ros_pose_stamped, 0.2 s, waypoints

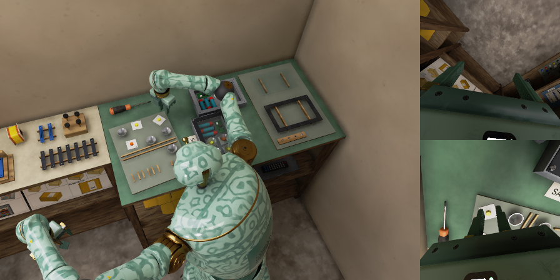R 605 -280 873, 0 0 -100, -100 4 0, 26. L 525 440 880, -1 -1 -100, -1 100 -1, 110. Base. Camera -64 423 2138, 27 -46 -85, -82 -57 5
right_pose: {position: {x: 0.6049, y: -0.2803, z: 0.8725}, orientation: {x: 0.693, y: -0.721, z: 0.000, w: 0.003}}
right_gripper: {position: 0.0258}
left_pose: {position: {x: 0.5252, y: 0.4397, z: 0.8798}, orientation: {x: 0.004, y: -1.000, z: 0.004, w: 0.003}}
left_gripper: {position: 0.1100}
base: {forward: 0.0000, left: 0.0000, turn_left: 0.000}

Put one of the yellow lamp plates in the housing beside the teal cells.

right_pose: {position: {x: 0.6181, y: -0.2526, z: 0.8648}, orientation: {x: 0.715, y: -0.699, z: 0.001, w: -0.003}}
left_pose: {position: {x: 0.5252, y: 0.4397, z: 0.8798}, orientation: {x: 0.004, y: -1.000, z: 0.005, w: 0.003}}
base: {forward: -0.0001, left: 0.0000, turn_left: 0.000}
